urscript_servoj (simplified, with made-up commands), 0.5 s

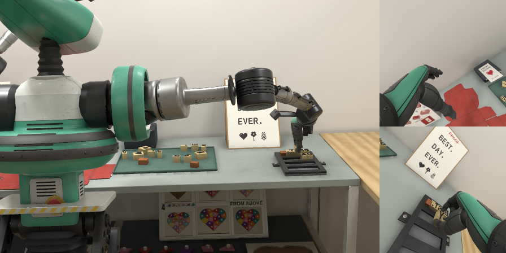R joints 67 105 -79 74 151 -32 -65, 429 -699 61, 24 -6 -97, 97 0 24, 11, tips 15 28 124, 16 64 125, 7 45 63, -10 43 56, -22 42 51. L joints 115 15 -55 73 58 -108 46, 587 51 401, 0 0 -100, -100 0 0, 96, tips 15 12 123, 21 -106 124, 4 -106 125, -13 -107 122, -28 -104 102. Torso joints 185. Base. Camera -1196 -367 551, 97 2 -25, 1 -100 -4
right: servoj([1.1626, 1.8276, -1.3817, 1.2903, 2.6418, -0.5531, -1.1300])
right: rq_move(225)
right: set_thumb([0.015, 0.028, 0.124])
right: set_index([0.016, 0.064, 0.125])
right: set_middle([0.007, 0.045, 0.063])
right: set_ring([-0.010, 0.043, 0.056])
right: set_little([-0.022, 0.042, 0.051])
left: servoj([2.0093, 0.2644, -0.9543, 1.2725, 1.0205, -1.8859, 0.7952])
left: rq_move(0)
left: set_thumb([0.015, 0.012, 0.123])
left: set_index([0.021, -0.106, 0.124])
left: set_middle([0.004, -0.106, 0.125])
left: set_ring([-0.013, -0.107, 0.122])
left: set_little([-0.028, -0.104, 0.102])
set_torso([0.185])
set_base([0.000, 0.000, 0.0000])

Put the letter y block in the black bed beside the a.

right: servoj([1.1470, 1.8154, -1.3800, 1.2925, 2.6232, -0.5276, -1.1141])
right: rq_move(255)
right: set_thumb([0.016, 0.039, 0.121])
right: set_index([0.016, 0.054, 0.122])
right: set_little([-0.021, 0.041, 0.051])
left: servoj([2.0092, 0.2635, -0.9548, 1.2717, 1.0202, -1.8856, 0.7950])
